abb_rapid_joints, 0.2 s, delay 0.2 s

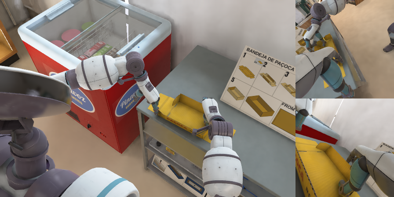R joints 43 34 -25 97 45 -37 -7, 797 -196 31, 38 20 -90, 79 44 43, 44, tips 22 14 144, 22 102 152, 9 55 93. L joints 74 32 -59 91 75 -80 -48, 689 75 42, 1 21 -98, 9 97 21, 72, tips 21 5 153, 21 -121 154, 8 -54 93. Torso joints 468. Base. Camera 7 -383 1122, 52 34 -78, 50 -86 -4
T_ROB_R: MoveAbsJ [42.7,34.5,-24.5,96.8,44.7,-36.8,-7.1], vmax, fine, tool0;
T_ROB_R: g_MoveTo 44.5;
T_ROB_R: Set_thumb [22.2,13.5,143.9];
T_ROB_R: Set_index [21.6,102.3,151.6];
T_ROB_R: Set_middle [8.5,54.5,93.3];
T_ROB_L: MoveAbsJ [74.2,32.4,-58.9,90.9,75.5,-79.8,-48.2], vmax, fine, tool0;
T_ROB_L: g_MoveTo 72.1;
T_ROB_L: Set_thumb [21.3,4.8,153.2];
T_ROB_L: Set_index [21.5,-121.0,154.1];
T_ROB_L: Set_middle [8.4,-54.4,93.0];
Set_torso [468.1];
Set_base [0.0,0.0,0.0];

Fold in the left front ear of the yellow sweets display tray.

T_ROB_R: MoveAbsJ [44.2,36.6,-27.5,94.7,52.7,-34.2,-12.9], vmax, fine, tool0;
T_ROB_R: g_MoveTo 59.0;
T_ROB_R: Set_thumb [22.9,-1.2,144.6];
T_ROB_R: Set_index [21.7,102.4,151.6];
T_ROB_R: Set_middle [8.2,54.5,93.0];
T_ROB_L: MoveAbsJ [77.7,26.8,-59.0,82.9,75.4,-80.9,-50.3], vmax, fine, tool0;
T_ROB_L: g_MoveTo 71.6;
T_ROB_L: Set_thumb [21.9,3.9,153.5];
T_ROB_L: Set_index [21.5,-121.0,155.1];
T_ROB_L: Set_middle [7.9,-54.4,92.7];
